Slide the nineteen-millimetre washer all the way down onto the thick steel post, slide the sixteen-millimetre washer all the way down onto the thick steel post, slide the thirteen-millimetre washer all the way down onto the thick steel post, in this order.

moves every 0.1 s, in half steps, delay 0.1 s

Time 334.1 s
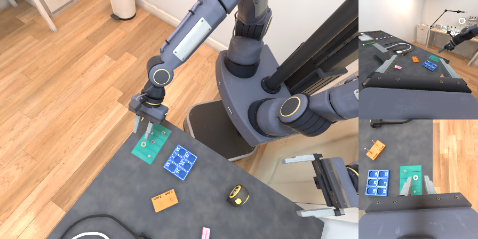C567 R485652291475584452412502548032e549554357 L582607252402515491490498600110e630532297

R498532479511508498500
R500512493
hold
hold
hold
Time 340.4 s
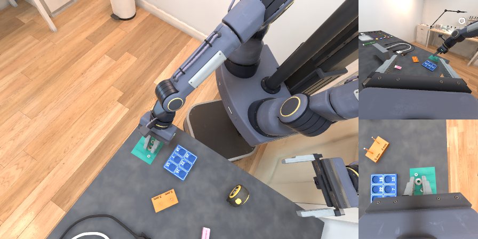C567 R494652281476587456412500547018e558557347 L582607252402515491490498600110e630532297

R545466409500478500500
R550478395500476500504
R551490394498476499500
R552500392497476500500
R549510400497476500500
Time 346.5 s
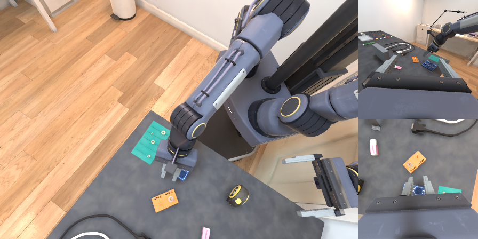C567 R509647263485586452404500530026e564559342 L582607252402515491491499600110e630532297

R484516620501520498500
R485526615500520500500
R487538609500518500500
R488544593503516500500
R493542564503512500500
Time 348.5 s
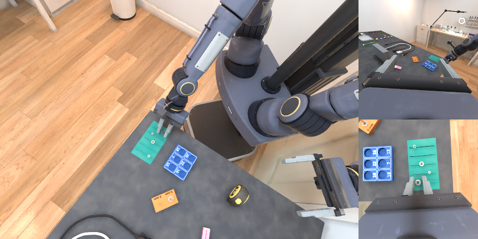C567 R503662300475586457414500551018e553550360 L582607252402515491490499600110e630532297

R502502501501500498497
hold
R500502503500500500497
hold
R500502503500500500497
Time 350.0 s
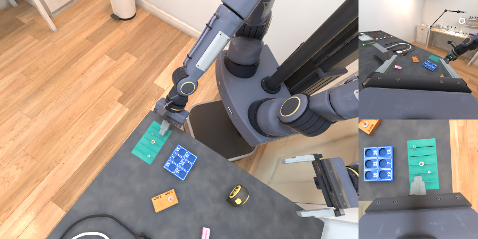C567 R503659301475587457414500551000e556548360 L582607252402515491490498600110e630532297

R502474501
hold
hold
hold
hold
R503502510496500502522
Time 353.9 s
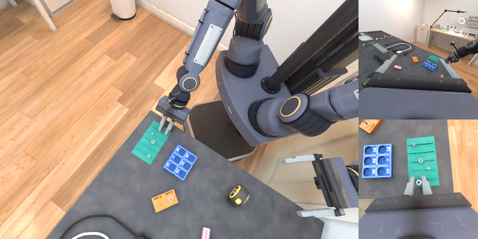C567 R504662303471583452414500551017e545549369 L582607252402515491490499600110e630532297

hold
R500500503500500500497
hold
hold
R502490501
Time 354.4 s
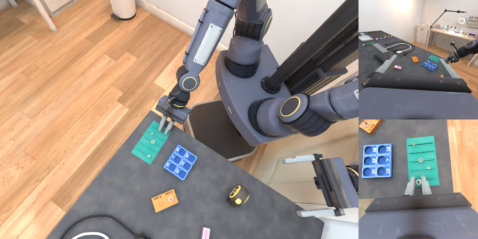C567 R504662303471583452414500551015e545549369 L582607252402515491490498600110e630532297

R502478501
R500468500
R502466501
R502476501
hold
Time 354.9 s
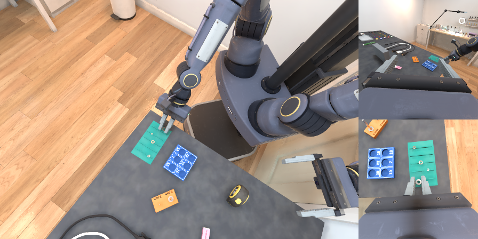C567 R504657303471583452414500551015e550546368 L582607252402515491490499600110e630532297

hold
hold
R504484481500496500495
R506470458500492500500
R510464433500488500500
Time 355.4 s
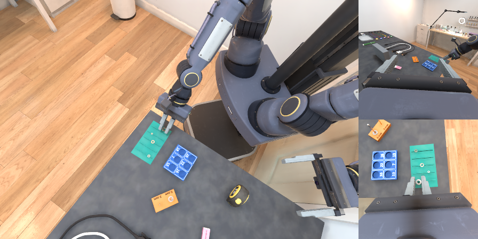C567 R504654300472583451413500550015e553546367 L582607252402515491490499600110e630532297

R513468415500486500500
R514474403500484500500
R513482401500484500500
R512488399499484502500
R513492398499482502500
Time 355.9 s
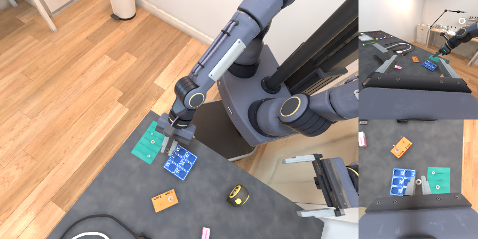C567 R508648274480583449407500537015e564552350 L582607252402515491490498600110e630532297

R513496401499482502504
R513500401498484499500
R512508402498484499500
R513514405498484499500
R510518426497488500500
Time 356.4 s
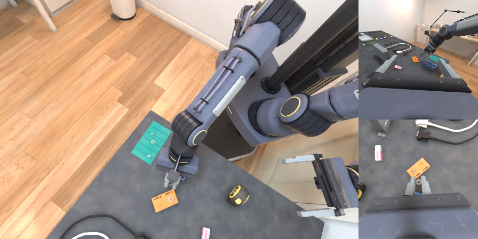C567 R511649248488584446403500522015e563568336 L582607252402515491490498600110e630532297

R507516450499492502500
R504508478
R502502494
hold
hold
hold
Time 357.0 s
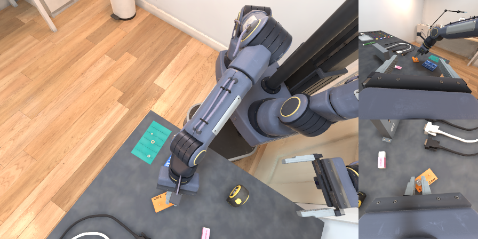C567 R512652241489583446402500519015e562574332 L582607252402515491490498600110e630532297

R500502503498498499500
R500504503
R500506503
R503504502
R502504504
R500502503
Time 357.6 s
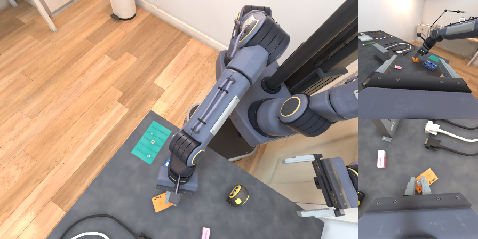C567 R512653242490583445402500518015e561575332 L582607252402515491490498600110e630532297

R500502503
R502504501
R502506501
R502508501
R500508503
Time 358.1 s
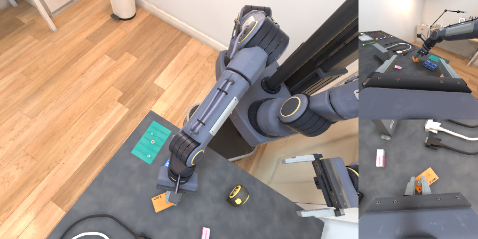C567 R512655242490583445402500518015e560576332 L582607252402515491490498600110e630532297

R500510503
R500510503
R502510501
R502508501
R502508501
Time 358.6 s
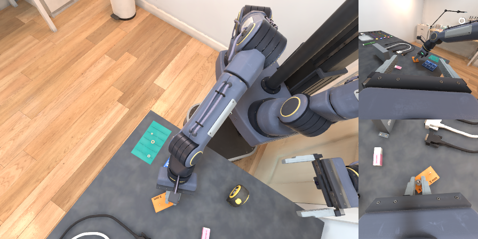C567 R512658242490583445402500518015e560577331 L582607252402515491490499600110e630532297

R502510501
R500510503
R500508503
R500504503
R502504501
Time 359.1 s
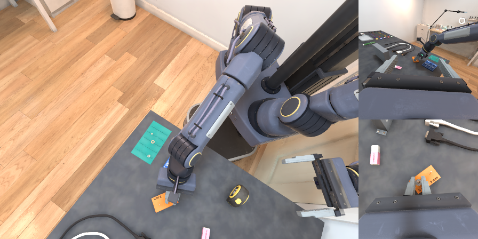C567 R512660242490583445402500518015e559578331 L582607252402515491490499600110e630532297

R503506502
R503508502
R503512502
R502498501500500500500
hold
hold
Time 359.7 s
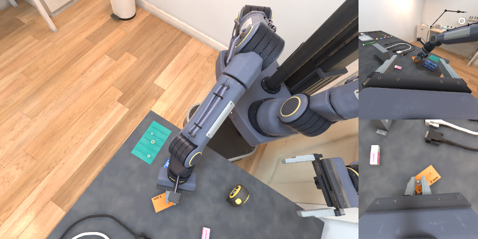C567 R512660242490583445402500518015e559578331 L582607252402515491490498600110e630532297

hold
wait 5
R502498504500500500510
R502498504500500500508
R502498501
hold
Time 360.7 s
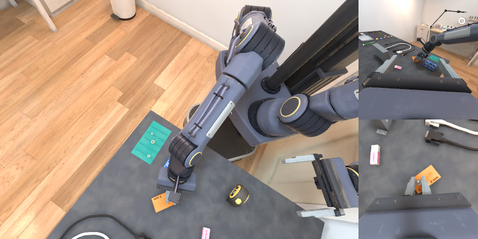C567 R512660242490583445402500518017e559578331 L582607252402515491490498600110e630532297

hold
hold
R500490503
R500478503
R502462501
R502448501
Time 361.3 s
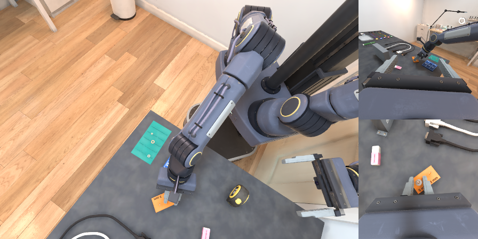C567 R512658242490583445402500518023e560576332 L582607252402515491490499600110e630532297

R495446516500504500500
R484456548502510501500
R474472575500514500500
R468480593500516500500
R467492600500518500500
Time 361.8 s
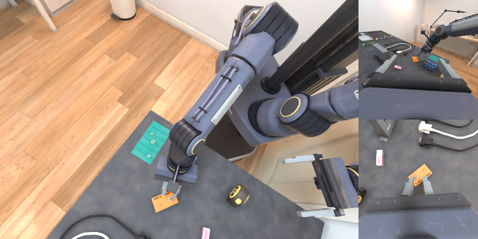C567 R508648252486583445403500525023e561564340 L582607252402515491491499600110e630532297

R465498601500520500500
R465506601501520498500
R465514601503520500500
R469526596502518501500
R470538592500518500500
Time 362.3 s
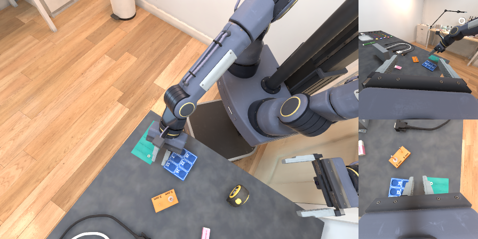C567 R499649277477583449409500541023e558554351 L582607252402515491491499600110e630532297

R474544575500516500500
R483544554500514500500
R493530527500508500500
hold
hold
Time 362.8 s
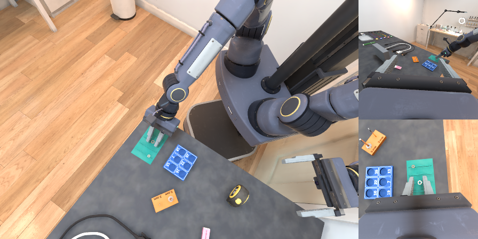C567 R494659291471583452414500551023e550554356 L582607252402515491490498600110e630532297

R502498501
hold
R500500503500500500497
R500502503
R500504503
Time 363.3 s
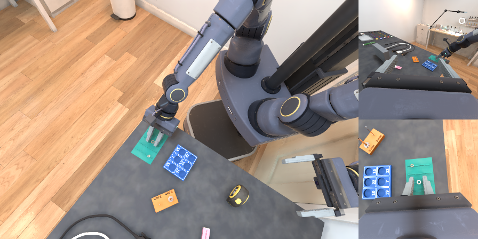C567 R494659291472583452414500551023e550554356 L582607252402515491490498600110e630532297

R500506500
R500506500
R500506503
R500504503
R500504503
